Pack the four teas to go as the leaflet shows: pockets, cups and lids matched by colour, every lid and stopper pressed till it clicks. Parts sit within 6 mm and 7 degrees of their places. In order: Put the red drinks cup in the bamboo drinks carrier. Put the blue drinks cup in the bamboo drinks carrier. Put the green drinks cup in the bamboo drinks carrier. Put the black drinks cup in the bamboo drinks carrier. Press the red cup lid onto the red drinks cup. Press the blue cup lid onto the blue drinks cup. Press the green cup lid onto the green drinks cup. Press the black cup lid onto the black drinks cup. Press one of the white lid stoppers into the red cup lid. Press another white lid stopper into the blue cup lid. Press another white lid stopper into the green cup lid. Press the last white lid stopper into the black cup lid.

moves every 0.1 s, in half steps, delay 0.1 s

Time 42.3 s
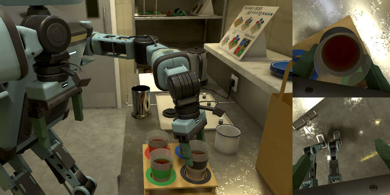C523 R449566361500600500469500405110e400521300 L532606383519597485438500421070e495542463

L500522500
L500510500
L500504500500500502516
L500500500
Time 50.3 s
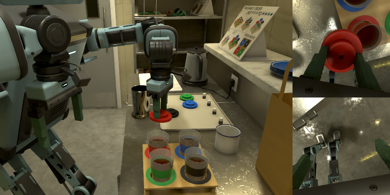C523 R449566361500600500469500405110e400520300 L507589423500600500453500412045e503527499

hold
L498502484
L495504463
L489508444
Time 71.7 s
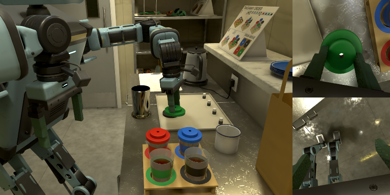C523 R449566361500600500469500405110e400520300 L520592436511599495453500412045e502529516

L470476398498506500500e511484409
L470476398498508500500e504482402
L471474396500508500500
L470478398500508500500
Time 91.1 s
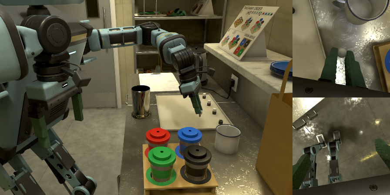C523 R449566361500600500469500405110e400520300 L540597442531594485457500410014e500533523

L420470434e509474457
L420468434500502500500e508474453
L418468433500504500500
L418468433
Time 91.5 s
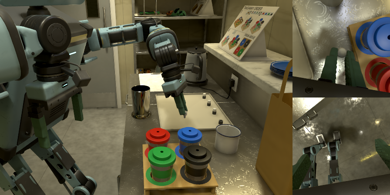C523 R449566361500600500469500405110e400520300 L525590429531594484455500410014e502527513

L418472433502504502500
L422468434e501472430
L423474438
L430482445500502500500
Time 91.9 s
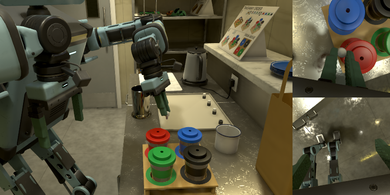C523 R449566361500600500469500405110e400521300 L508585415531594485454500411014e502522499

L452502462
L478522481
L495520493
hold
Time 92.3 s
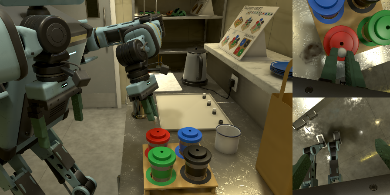C523 R449566361500600500469500405110e400521300 L502586409530594484453500412014e502523492

L500500500
hold
L500502500
L506508497
L513514494
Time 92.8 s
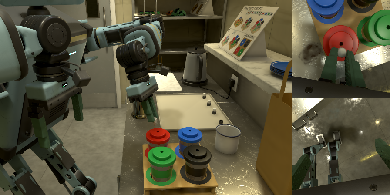C523 R449566361500600500469500405110e400521300 L502587409530594484453500412014e502524492

L511516493
L507516495
hold
hold
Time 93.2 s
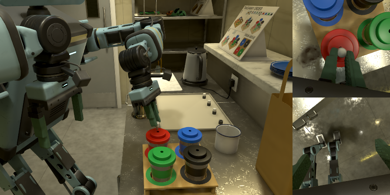C523 R449566361500600500469500405110e400521300 L504590408530594484453500412014e503526491

hold
L500502500
L500504500
L500508500
L500508500
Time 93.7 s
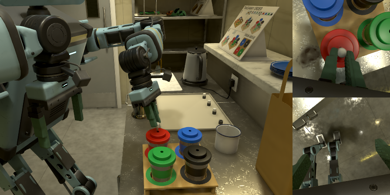C523 R449566361500600500469500405110e400521300 L504591408530594484453500412014e503526491

L500508500
L500508500
L500508502
L500508502
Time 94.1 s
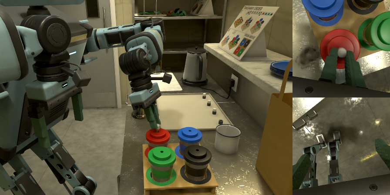C523 R449566361500600500469500405110e400521300 L504593408530594484453500412014e503527491

L500506500
hold
hold
hold
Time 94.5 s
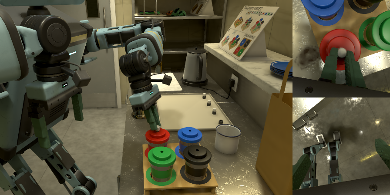C523 R449566361500600500469500405110e400521300 L504593408530594484453500412014e503528491

L500506500e500496502
L500514500
L500516500
L500516500
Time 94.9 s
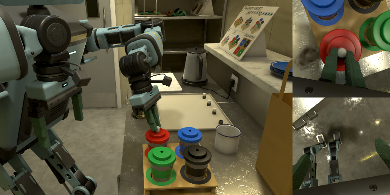C523 R449566361500600500469500405110e400520300 L504595408531594484453500412014e503528490

L498516502
hold
hold
L498520502501502504500
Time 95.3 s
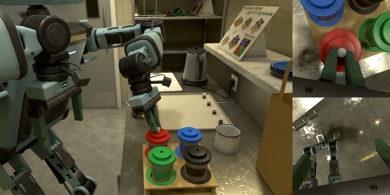C523 R449566361500600500469500405110e400520300 L504595408532593483453500412014e503528490

L498522502
L498522502
hold
hold
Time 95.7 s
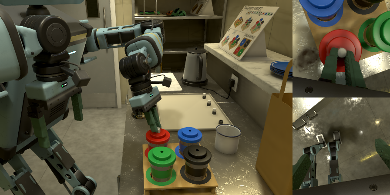C523 R449566361500600500469500405110e400520300 L504595408532593483453500412014e503528491

L498512504503500504511
L498502504503500504516
L500498500
L500494500500500500500
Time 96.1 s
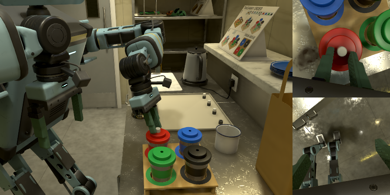C523 R449566360500600500469500405110e400521300 L504595408530594484453500412030e503528491

L500478500
L503462504500500500506
L519454525
L536460551500498502500e499478556
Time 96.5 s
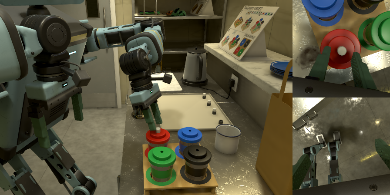C523 R449566360500600500469500405110e400520300 L505590409530594484453500412036e503525494

L552484569500496502500e499486574
L561512580502494502500
L562526582501494504500
L562526582
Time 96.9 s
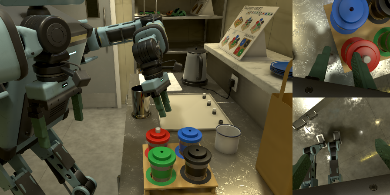C523 R449566361500600500469500405110e400521300 L516588424529595485456500410036e502526510

L564528585502496502500
L562526582502494502500e486514565
L562526582502494502500e485512559
L562526582502496502500e483514554
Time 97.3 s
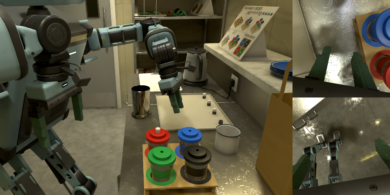C523 R449566361500600500469500405110e400521300 L529594442527595487459499409036e499529525

L562528582502496502500e481518554
L562524582500494502500e482514544
L560530584502494502500e483516540
L563526580502496500500e483516536
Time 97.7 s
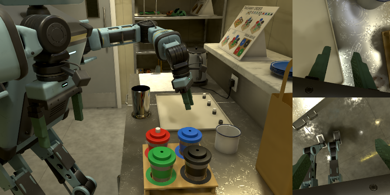C523 R449566361500600500469500405110e400520300 L542600461526596489462499407036e495533536

L562526582502496500500e486516529
L562526582502494502500e487514525
L562526582502494502500e492514515
L562526582502496502500e495514509
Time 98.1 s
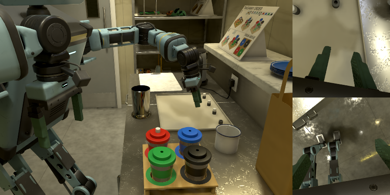C523 R449566361500600500469500405110e400521300 L556606479524597491465500406036e493536541

L559524578502496502500
L554522571
L540516553500496500500
L526510535
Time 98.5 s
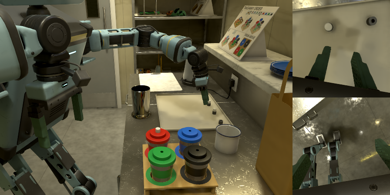C523 R449566361500600500469500405110e400520300 L567611495523597492468500405036e493540541

L514506518
hold
hold
hold
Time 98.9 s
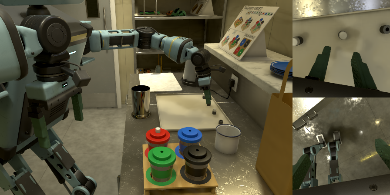C523 R449566361500600500469500405110e400520300 L570612498523597492468500405036e493540541

L513510496
L527520491
L534530488
L530536490
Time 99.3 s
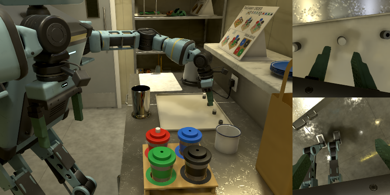C523 R449566361500600500469500405110e400520300 L574616496523597492468499405036e496543535

L517536496
L506530499
L502516500
hold
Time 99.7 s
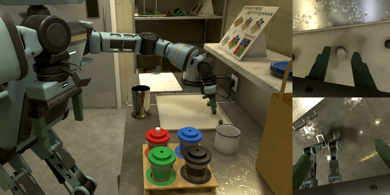C523 R449566361500600500469500405110e400520300 L577622496523597492468500405036e497547531

L500500500
L498500500502500500472
hold
L500500500500500500500
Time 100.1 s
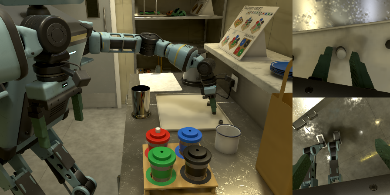C523 R449566361500600500469500405110e400520300 L577622496523597493469500405014e497547531

hold
hold
hold
L500480500e502484502
L499460496e499472508
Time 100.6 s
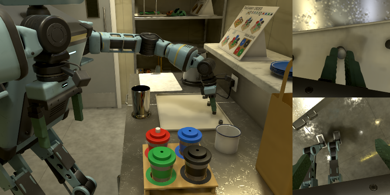C523 R449566361500600500469500405110e400521300 L577621496523597492469500405014e497545531

L487442476
L472442452
L459448428500502500500
L450462415500504502500
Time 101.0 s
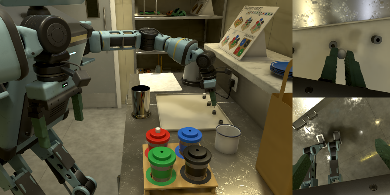C523 R449566361500600500469500405110e400521300 L573609489524597492469500405014e497539533

L447468409e506474483
L447468407500502502500e507474477
L447468409500504500500e512480469
L447470407e510480467
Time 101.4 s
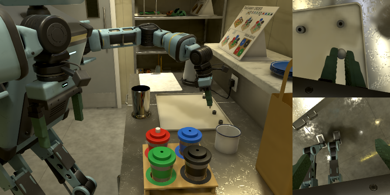C523 R449566361500600500469500405110e400521300 L560601467523597492466500406014e499534528

L447468409500502502500e514478455
L449468409500502502500e512478453
L447470409500504500500e513480447
L447470409e511482445
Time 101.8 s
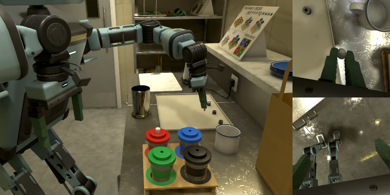C523 R449566361500600500469500405110e400521300 L549595447523597492464500407014e501529518

L449466409500502500500e507480442
L449468409500504502500e506480436
L447470407e505482430
L447472409e500484432
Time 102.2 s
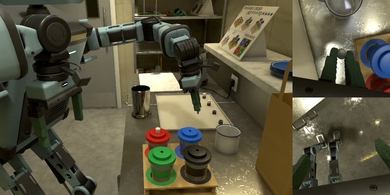C523 R449566361500600500469500405110e400521300 L539588429522597491462500407014e503525504

L450470413498504500500e496480431
L457478422
L470508448500502500500
L485524476
